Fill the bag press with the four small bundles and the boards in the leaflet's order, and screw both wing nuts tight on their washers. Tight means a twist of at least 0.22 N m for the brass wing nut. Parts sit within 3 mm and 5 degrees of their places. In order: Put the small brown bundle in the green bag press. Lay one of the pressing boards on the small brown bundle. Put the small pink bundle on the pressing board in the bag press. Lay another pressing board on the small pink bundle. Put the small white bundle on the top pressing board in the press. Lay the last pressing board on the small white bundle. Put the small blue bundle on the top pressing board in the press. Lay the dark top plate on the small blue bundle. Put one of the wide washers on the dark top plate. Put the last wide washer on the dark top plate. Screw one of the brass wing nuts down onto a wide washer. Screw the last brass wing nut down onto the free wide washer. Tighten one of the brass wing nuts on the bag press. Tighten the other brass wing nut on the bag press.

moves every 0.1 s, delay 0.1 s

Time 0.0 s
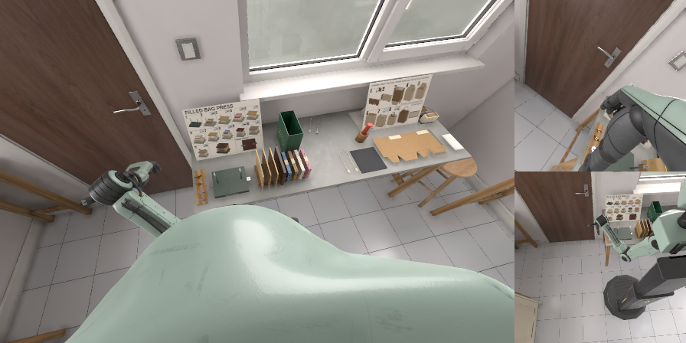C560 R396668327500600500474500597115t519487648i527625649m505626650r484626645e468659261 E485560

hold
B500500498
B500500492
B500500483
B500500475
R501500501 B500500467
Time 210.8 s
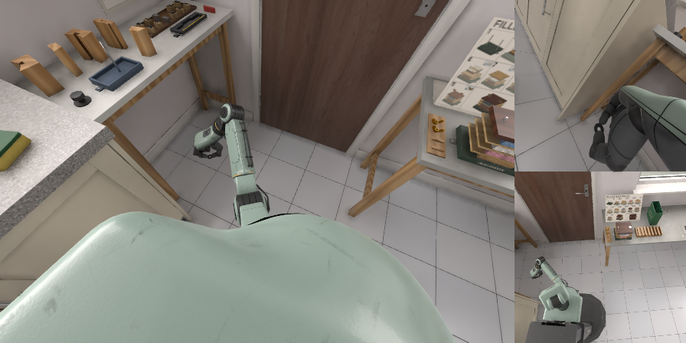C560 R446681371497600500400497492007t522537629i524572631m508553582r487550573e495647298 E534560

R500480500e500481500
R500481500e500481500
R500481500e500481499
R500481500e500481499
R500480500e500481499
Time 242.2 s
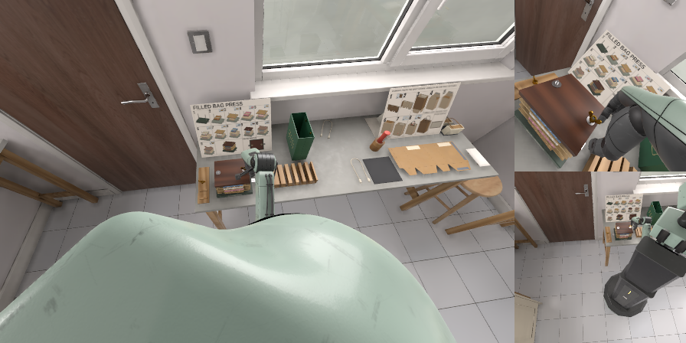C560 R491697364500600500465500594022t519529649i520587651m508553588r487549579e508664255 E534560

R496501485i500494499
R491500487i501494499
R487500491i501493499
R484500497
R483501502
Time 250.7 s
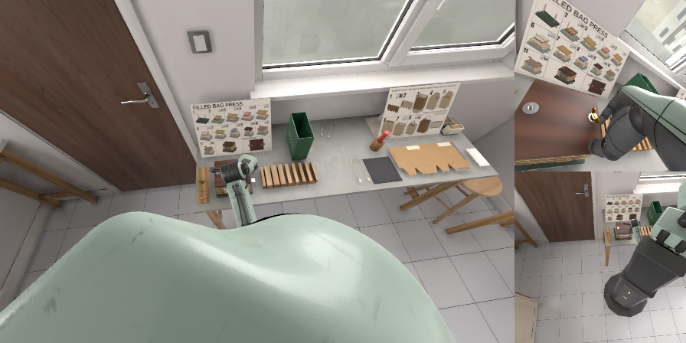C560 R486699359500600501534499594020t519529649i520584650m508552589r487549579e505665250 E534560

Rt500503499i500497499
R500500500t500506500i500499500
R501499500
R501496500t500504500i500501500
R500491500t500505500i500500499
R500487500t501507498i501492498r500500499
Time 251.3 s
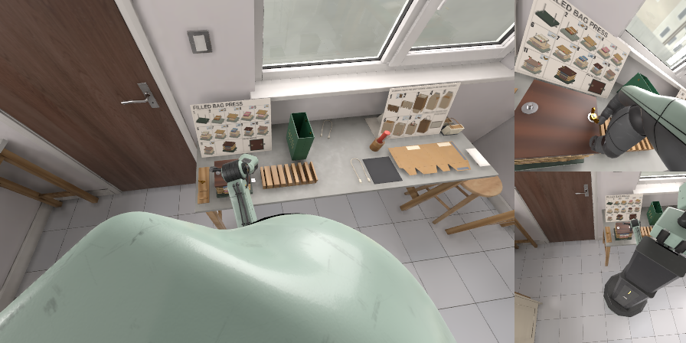C560 R486698360500600501534499594014t519535649i520583650m508552589r487549579e505665250 E534560

R497485500t502515495i503482496m500500497r500500497
R485489501499501499500t500499500i500502501m500500501r500500501
R469494502t499496502i499506502
R454495503500501498500i499504502r500500502
R445494503501501497500
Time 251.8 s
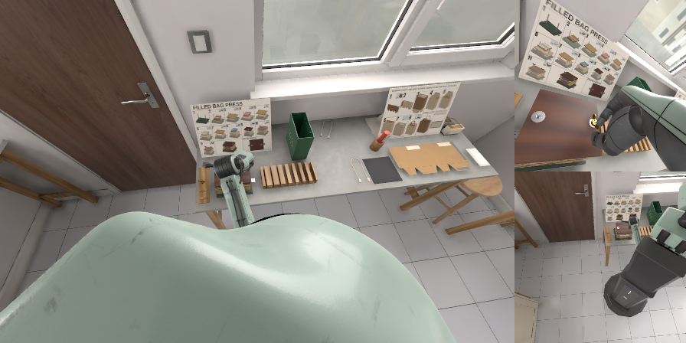C560 R479692360501600500534500594006t520540648i521579650m508552589r487548580e502664255 E534560

R441494502502500497500i500496500
R441494502502499498500t500501500
R441494502502499498500t501511497i501491498m500500498r500500498
R442497502503498498500t501500500i500499500m500501500r500500499
R445509503504496498500t500497500i500500501r500500501
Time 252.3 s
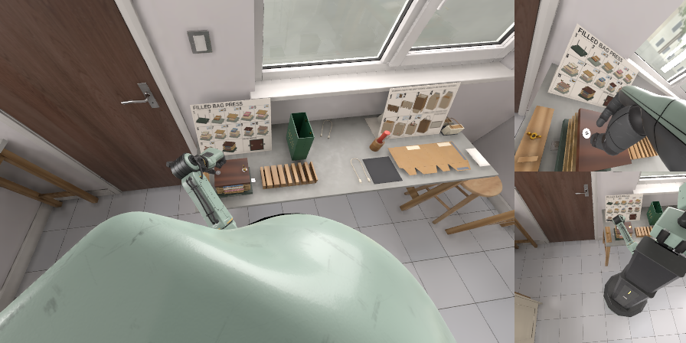C560 R448689361507600504535494594003t519541648i521574650m508552589r487549579e488660265 E534560

R453523503504496499500r500500501
R470539504503497500500
R488552505502497500500
R500554504
R504549503
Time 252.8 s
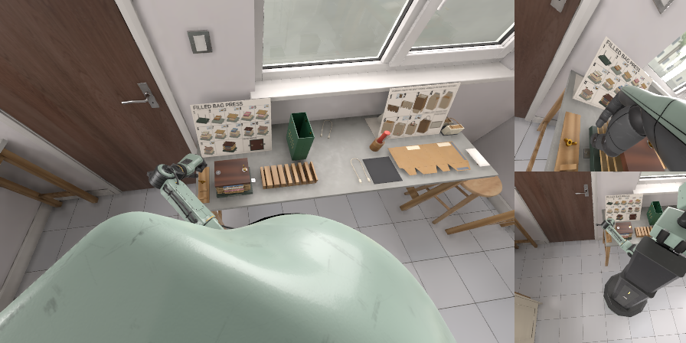C560 R427704363510599510529488595006t520539648i521574651m508553590r487549580e479657268 E534560

R504537503
R503525502
R503516501
R503511501
R502506501
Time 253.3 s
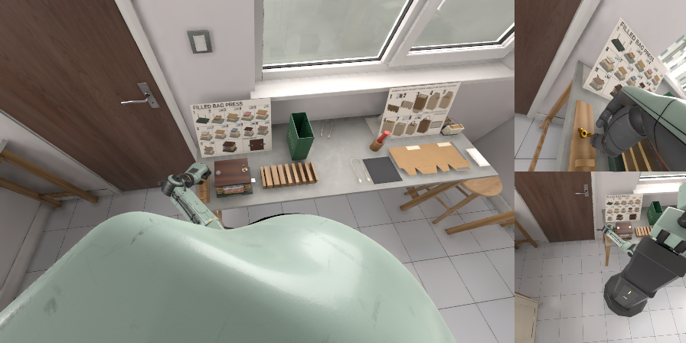C560 R428723365509599510528487595006t520539648i521574651m508553590r487549580e479657269 E534560

hold
hold
hold
hold
R501506500500500501500
R501511500
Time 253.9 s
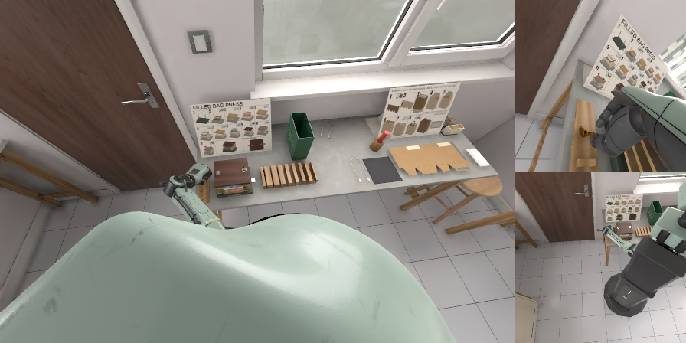C560 R428724365509599511528487595006t520539648i521574651m508553590r487549580e479657269 E534560

R500512500
R499510500
R500506500
hold
hold
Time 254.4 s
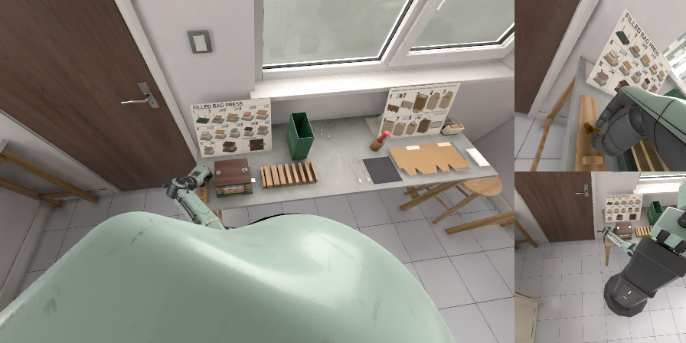C560 R429729365508599510528488595006t519538648i521574651m508553590r487549580e479657270 E534560

hold
Rt500503501i501495500
Rt500504501i501494500
Rt500505500i501493500
Rt500506500i500493500
Rt500506500i501493500
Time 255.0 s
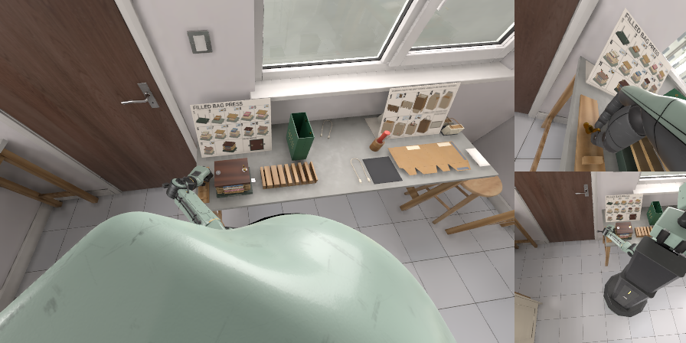C560 R429729365508599510528488595000t520543649i522568651m508553590r487549580e479657270 E534560

Rt500505500
Rt500503499i501496499
Rt501508497i501491497m500499498r500500498
Rt501513495i502485495m500499496r500500496
Rt501515494i502484494
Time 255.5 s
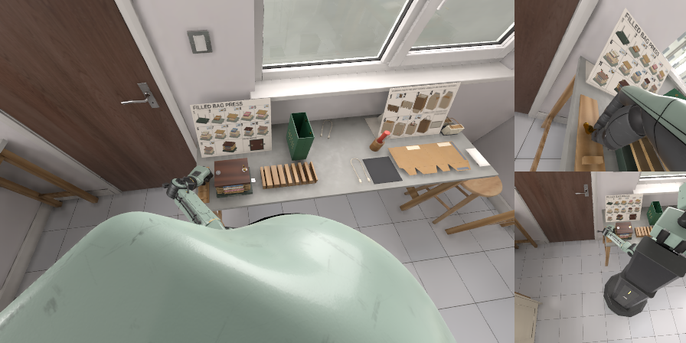C560 R429729365508599510528488595000t520546649i522564651m508552589r487549579e479657270 E534560

Rm500500496r500500496
R499491500m500500496r500500497
R498475500t502514495m500500496r500500497
R497463500497498499500m500500496r500501497
R497459501491494497500
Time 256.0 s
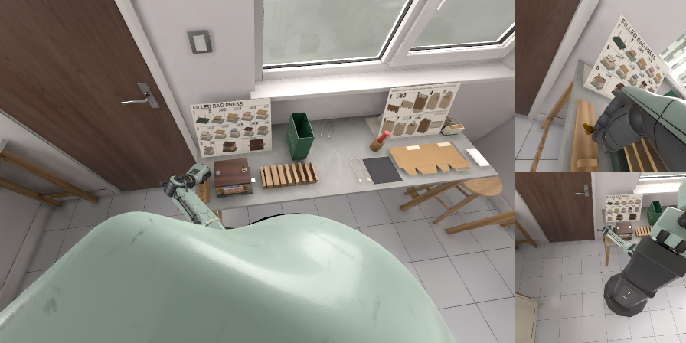C560 R428722365508599510528488595000t519546648i522563650m508552582r487549573e480657269 E534560

R496460503484490497500t502515495m500500496r500501497
R497466504480485497500
R498471504479481498500m500501497r500501497
R500473504480479501500
R503473504483477504500
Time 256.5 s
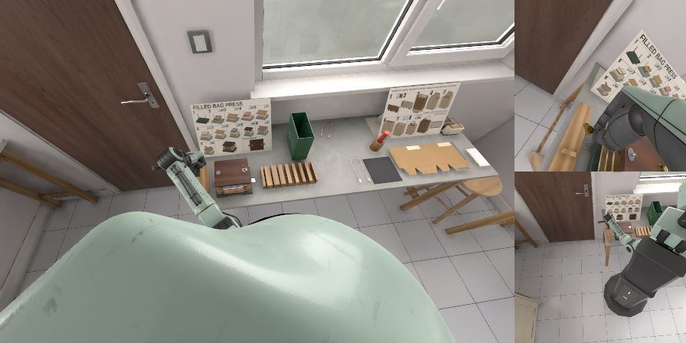C560 R427703365514597482502518598000t519546648i522563650m508553577r487550569e477653278 E534560

R506474503486475506500t503515495m500501499r500501499
R510476503489474507500
R515479503493473509500
R519484503496473511500
R522490502498474511500
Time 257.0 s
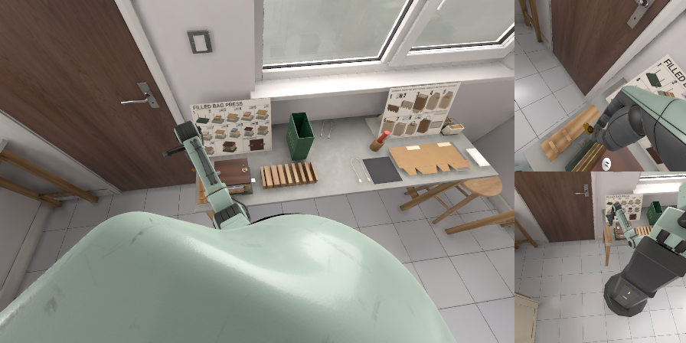C560 R432691366515594470453533582000t519546648i522563650m508554576r487552567e481650288 E534560

R523494502501474511500
R523497502504474512500
R523499501507475512500
R523500500509476512500
R522501500510478512500
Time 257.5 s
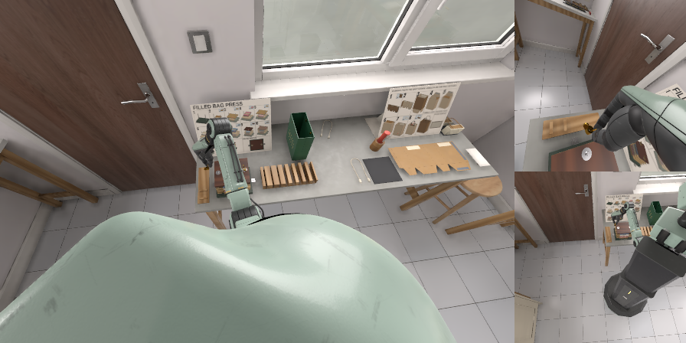C560 R444688367506598484414514549000t519546648i522563650m508554576r487552567e492653288 E534560

R519503500511480510500
R515507500511482509500
R511511499512484509500
R507512499509488507500
R503510499504494503500
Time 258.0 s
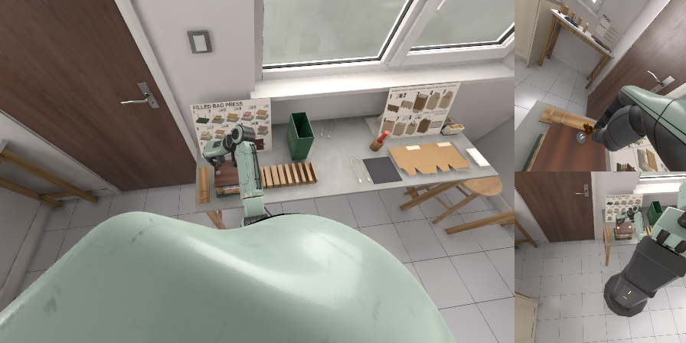C560 R452692368490599505402489517000t519546648i522563650m508554576r487552567e501656283 E534560

R500506500
hold
hold
hold
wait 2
R500501500501500500500
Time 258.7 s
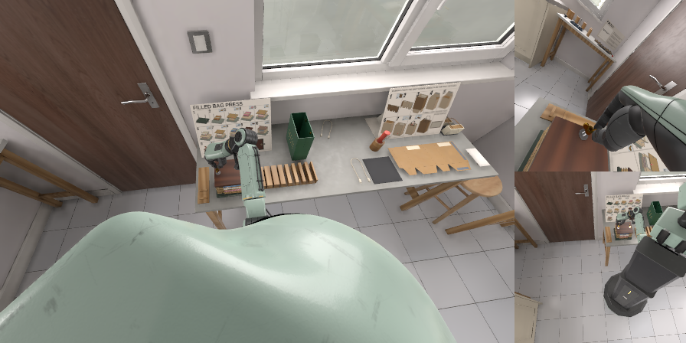C560 R452694368488599507402487513000t519546648i522563650m508554576r487552567e502657282 E534560

R499503500
R499504499501500500500
R500504499
R500504500
R500505500
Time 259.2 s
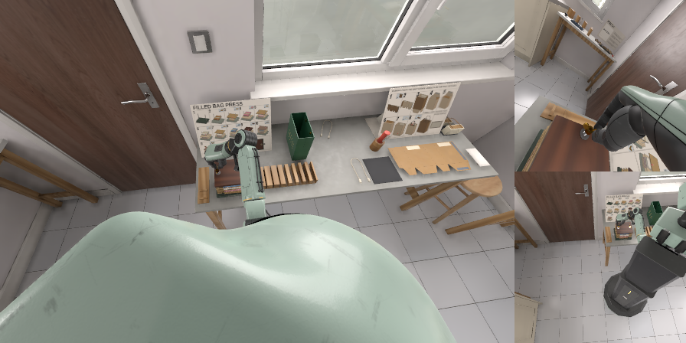C560 R451696368488599508402487513000t519546648i522563650m508554576r487552567e502657281 E534560

R500504500
R500503500
R500501500500502500500
R501500500500505500500
R502499499500511500500
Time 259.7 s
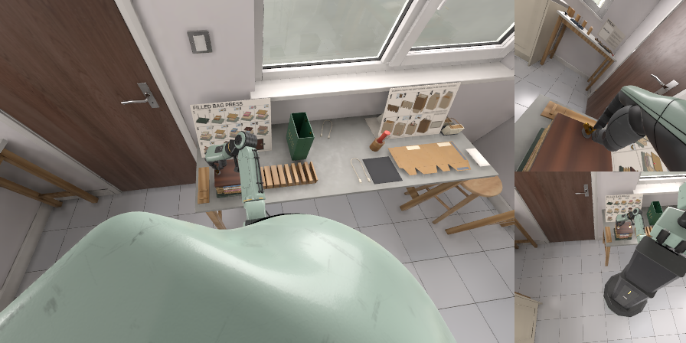C560 R451698368488599508402487514000t519546648i522563650m508554576r487552567e502657280 E534560

R502499499501517500500
R503499498501523500500
R504499498500529500500
R504499498500531500500
R504499497501531500500
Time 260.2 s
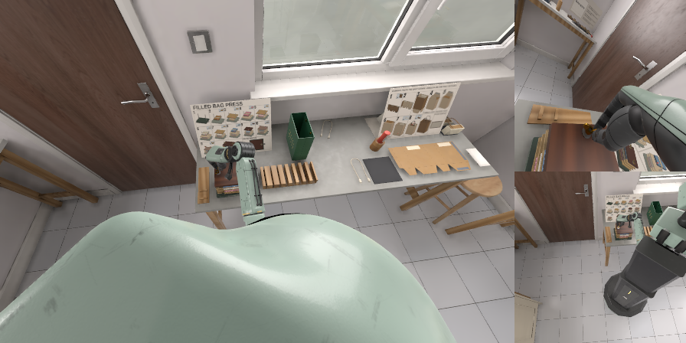C560 R453698368493599512417488554000t519547648i522563650m508554576r487552567e503662265 E534560

R503499496501530500500
R503499496500529500500t504515495
R502499497500526500500
R501499497501520499500
R501499498501513499500
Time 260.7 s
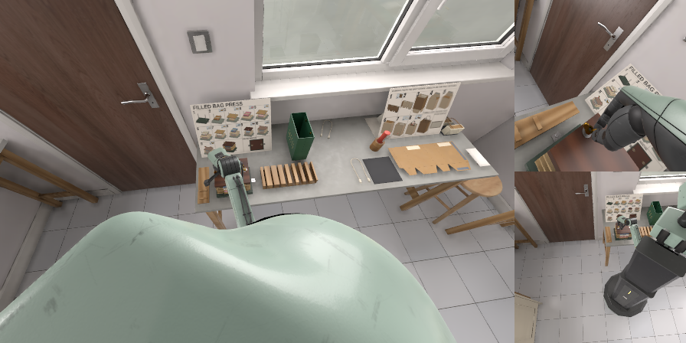C560 R455698366499599514452487587000t519547648i522563651m508554576r487552567e502664256 E534560

hold
R500499499500502500500
hold
hold
Rt502507498i501492498
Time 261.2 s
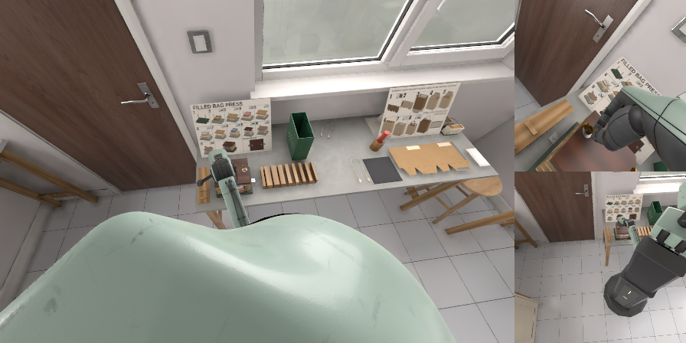C560 R455698366501599514463487592000t520547648i522563651m508554576r487552567e502664254 E534560

Rt500499500i500499500
Ri500501500
R501500499499500500500
R501500498498500500500t501500500i500502500
R501500498498500500500t500499500i499506501
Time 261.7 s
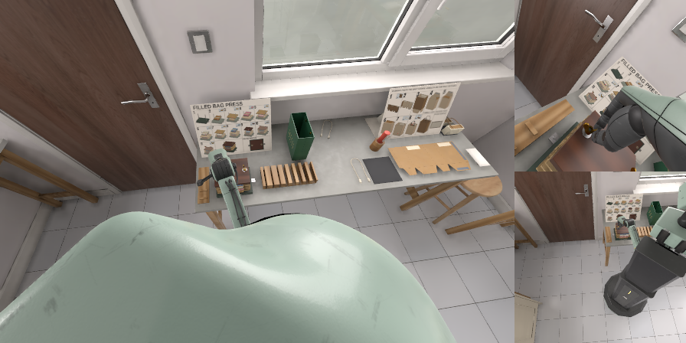C560 R455698366501599514463488592000t519545649i522564651m508554576r487552567e502664255 E534560

R502500496497500500500t500495500i499507499m500500501r500500501
R502500495496500500500t500491500i498513498m500499506r500498506
R502499495495501500500t500489500i498518497m500498509r500497508
R502499496494501501500t500489500i498520496m500499508r500497508
R502499496494500501500t500491500i499509500m500501505r500499506
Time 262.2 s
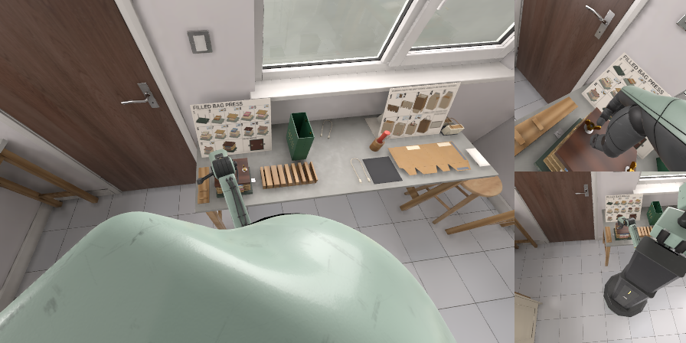C560 R456697364501600506464494593013t519535649i520581649m508552583r487549574e502664256 E534560

R502500496495500500500t500495500i500499501m499500505r500500504
R504499495t500499500i500495502
R506499494499500500500m500500502
R506500491499500500500m500500501r500500501
R505501489i500496500
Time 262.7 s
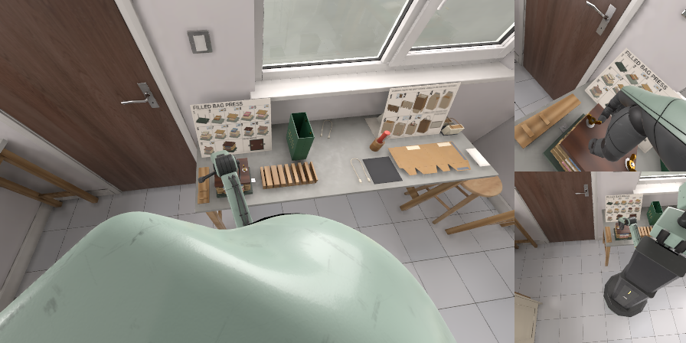C560 R458697361500600501464499593022t519529649i519587650m508552589r487548579e502664257 E534560

R501501486i500495500m500500501
R497500485i501494499
R492500487i501492499
R487500491i501492499
R484500497
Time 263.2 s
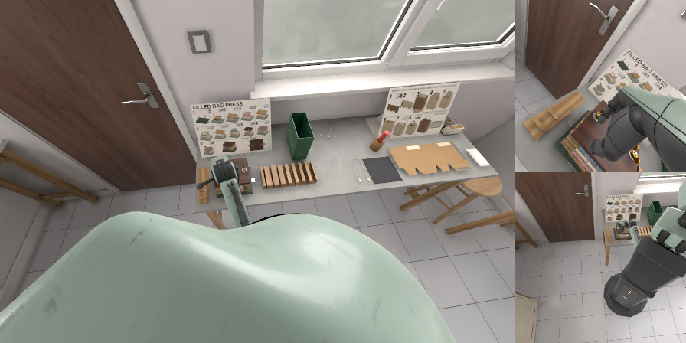C560 R456697354500600500464500593020t519529649i520584650m508552589r487548580e503665251 E534560

R483500503
R486500508
R490501512i499502500
R496501515i499504501
R501500516i499506501
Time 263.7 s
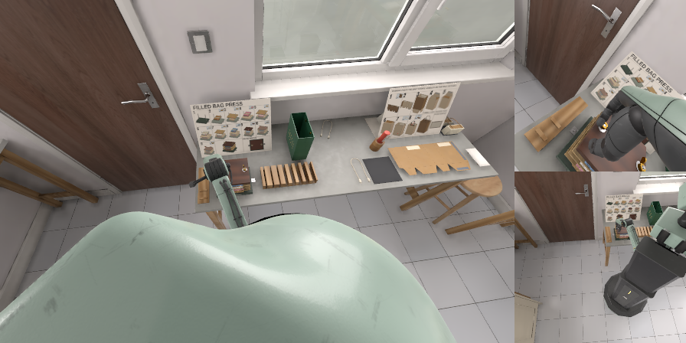C560 R450697357500600500464500593016t519529649i521576649m508552589r487548580e501664255 E534560

R507500514i499507501
R512500511i499508501
R516500505i498507501
R517500499i498505501
R515500493i499502500
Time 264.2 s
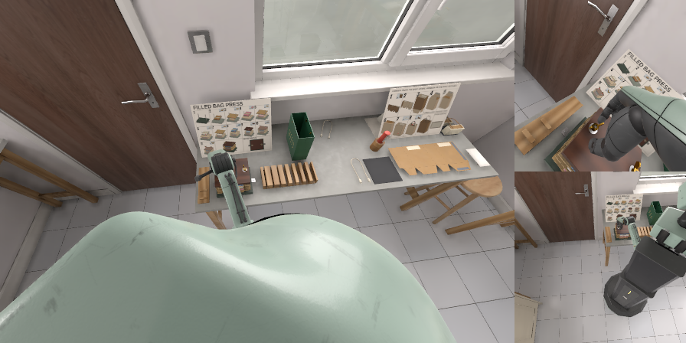C560 R455697362500600500464500593021t519530649i520586651m508552590r487548580e501663259 E534560

R511501488
R505500485i500497499
R500501484i500495499
R494500486i500493499
R489500489i501492499
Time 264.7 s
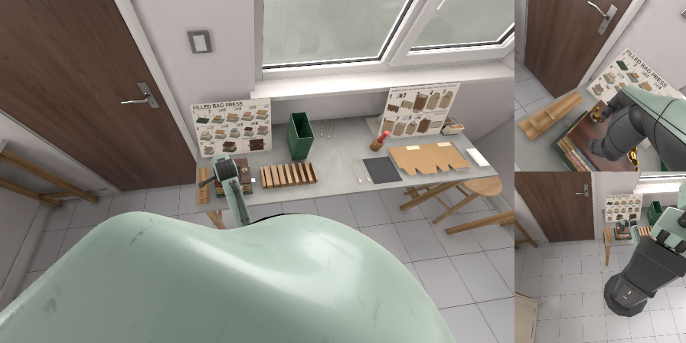C560 R458698355500600500464500593022t519529649i519589650m508552590r487548580e503665252 E534560

R485500494i501491499
R483500499
R484500505i500496500
R487500511
R493501514i499502500
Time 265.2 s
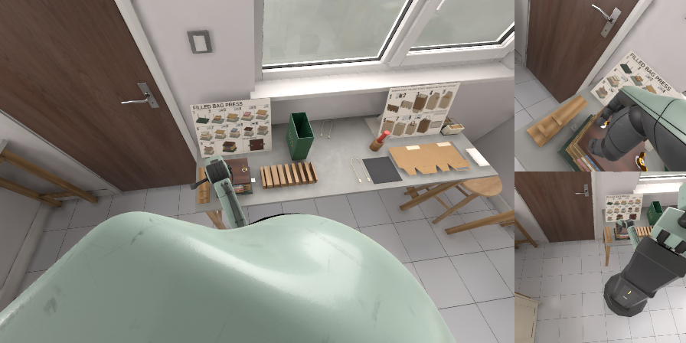C560 R451698355500600500464500593017t519529649i521577649m508552590r487548580e502664253 E534560

R499500516i499505501
R505500515500498500500i498507501
R510500513500496500500i498508501
R515501508500494500500i498508501
R518500503500494500500
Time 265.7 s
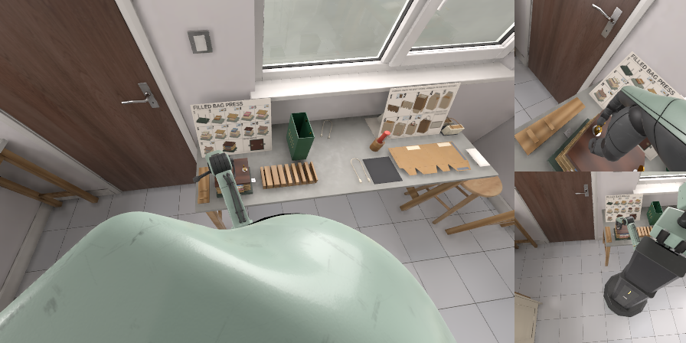C560 R453698362500600500460500591018t519530649i520581650m508552590r487548580e500663259 E534560

R518500497500494500500i499504500
R515500491500493500500i499500500
R510500487500493500500i500498500
R504500486500493500500i500495500
R498501486500493500500i500493499
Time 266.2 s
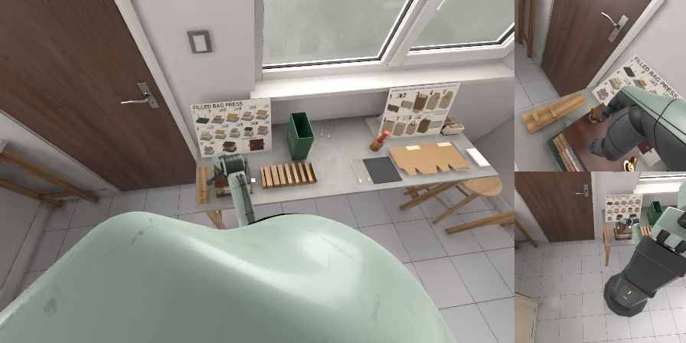C560 R460698359500600500448500585023t519529649i519590651m508552590r487548580e503664256 E534560

R493501488500493500500i501491499
R488501491499493500500i501491499
R484501496499492500500i501493499
R484500503499492500500
R487500510500492500500
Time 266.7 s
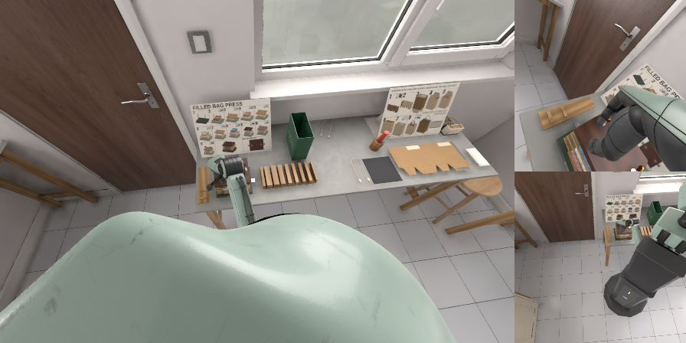C560 R455698355500600500437500578017t519529649i520578649m508552590r487548580e503664255 E534560

R492500514500493500500i499503500
R498500516500493500500i499505501
R504500516500493500500i498507501
R509500515500493500500i498508501
R513500512500493500500i498508501
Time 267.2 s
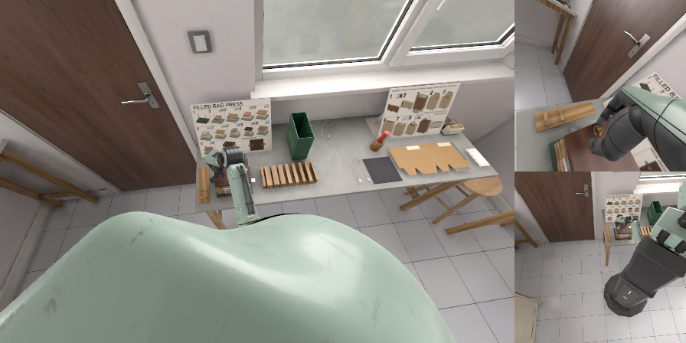C560 R453698362501600500427500568017t519530649i520579649m508552590r487548580e501662264 E534560

R517500508500494500500i499505501
R518500501500494500500
R516500494500493500500
R511501489500493500500i500497499
R506501487500493500500i500495499
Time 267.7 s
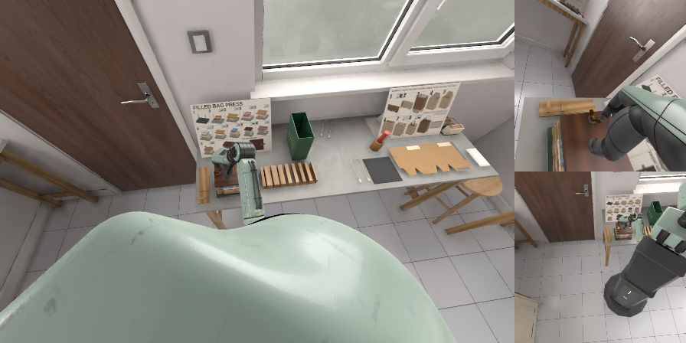C560 R461698363500600500418500557022t519530649i519590651m508552590r487548580e503662267 E534560

R501500487499493500500i500493499
R495500487499493500500i501492499
R489501488499492500500i501492499
R485501492499492500500
R484501500500493500500i500498500
